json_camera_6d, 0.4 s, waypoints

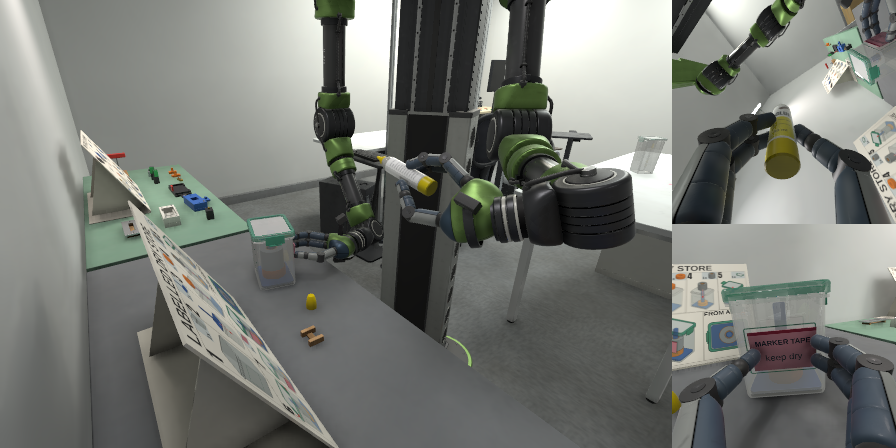R -97 60 860, -94 3 -35, -33 -37 87, 54, tips 0 -34 146, 12 37 146, -12 37 147. L 116 -72 540, -59 -49 64, -61 79 5, 16, tips 0 17 144, 12 -17 146, -12 -15 146. Base. Camera 457, -1 -92 -39
{"right": {"position": [-0.097, 0.060, 0.860], "rotation": [0.100, -0.929, -0.355, -0.332, -0.368, 0.868], "gripper": 0.054, "thumb": [0.000, -0.034, 0.146], "index": [0.012, 0.037, 0.146], "middle": [-0.012, 0.037, 0.147]}, "left": {"position": [0.116, -0.072, 0.540], "rotation": [0.534, 0.355, 0.767, -0.605, 0.794, 0.054], "gripper": 0.016, "thumb": [0.000, 0.017, 0.144], "index": [0.012, -0.017, 0.146], "middle": [-0.012, -0.015, 0.146]}, "base": [0.000, 0.000, 0.000]}

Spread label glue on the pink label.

{"right": {"position": [-0.103, 0.061, 0.858], "rotation": [0.100, -0.929, -0.355, -0.334, -0.367, 0.868], "gripper": 0.050, "thumb": [0.000, -0.032, 0.145], "index": [0.012, 0.034, 0.147], "middle": [-0.012, 0.035, 0.147]}, "left": {"position": [0.116, -0.072, 0.540], "rotation": [0.534, 0.355, 0.768, -0.606, 0.793, 0.055], "gripper": 0.001, "thumb": [0.000, -0.002, 0.136], "index": [0.012, 0.002, 0.137], "middle": [-0.012, -0.001, 0.140]}, "base": [0.000, 0.000, 0.000]}
